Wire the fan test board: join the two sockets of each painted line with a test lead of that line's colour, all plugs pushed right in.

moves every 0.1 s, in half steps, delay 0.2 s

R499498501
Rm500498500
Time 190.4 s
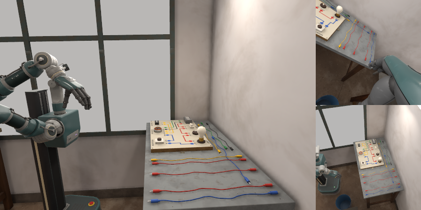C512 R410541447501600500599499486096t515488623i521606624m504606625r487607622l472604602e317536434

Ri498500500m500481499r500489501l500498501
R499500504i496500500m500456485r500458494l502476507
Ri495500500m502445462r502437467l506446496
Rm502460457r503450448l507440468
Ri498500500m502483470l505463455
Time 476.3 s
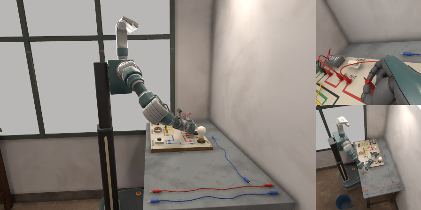C512 R550615565481555582597500522001t519534607i519555608m506545563r490543556l478542550e496552459

R496512510
R499510507
R500506506
R499504504
R497506503
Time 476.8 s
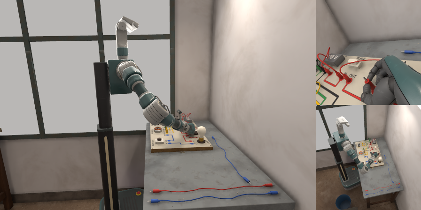C512 R550617566481555582597500522001t519534607i519555608m506545563r490543556l478542550e496554460

hold
hold
R497502500499500501500
hold
Rt500512494
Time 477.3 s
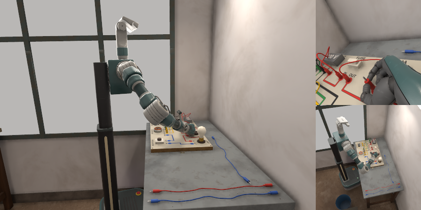C512 R550618567481555582597500522001t519534607i519555608m506545563r490543556l478542550e497555461

R496502501499500499500
R497500500487500496500
R496500496476500493500
R496500490470500493500
R498502490469500492500
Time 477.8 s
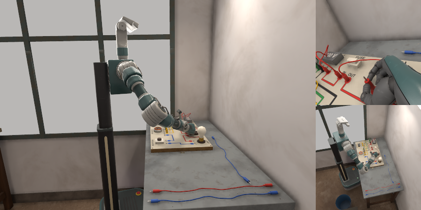C512 R550618566482560578597500523001t519534607i519555608m506545563r490543556l478542550e495556461

R500500494469500492500
R499500499469500492500
R497500500469500492500
R499498501469500492500
R499498501469500492500
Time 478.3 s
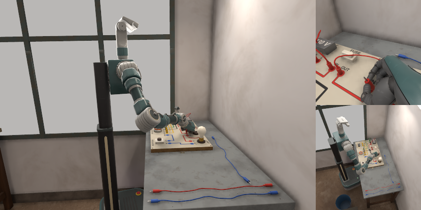C512 R550619564486580558597500523001t519534607i519555608m506545563r490543556l478542550e487564463

R499496501472500492500
R497496503480500495500
hold
hold
hold
